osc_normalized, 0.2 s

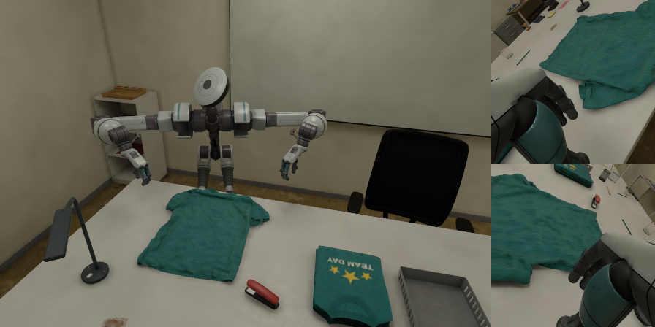R 583 -364 214, -4 -3 -100, 70 71 -5, 55, tips 21 20 153, 30 96 154, 6 96 155. L 571 429 216, -3 4 -100, -69 73 5, 55, tips 21 -20 153, 30 -96 155, 6 -96 155. Base. Camera 1942 80 1051, -87 7 -49, 7 100 1

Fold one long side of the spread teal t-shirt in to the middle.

[0.128, -0.014, -0.030, 0.000, -0.001, -0.014, 0.07, 0.000, 0.000, 0.000, 0.000, 0.000, 0.000, 0.000, 0.000, 0.000, -0.042, -0.231, -0.021, -0.007, -0.003, -0.115, 0.07, 0.000, 0.000, 0.000, 0.000, 0.000, 0.000, 0.000, 0.000, 0.000, 0.000, 0.000, 0.000]
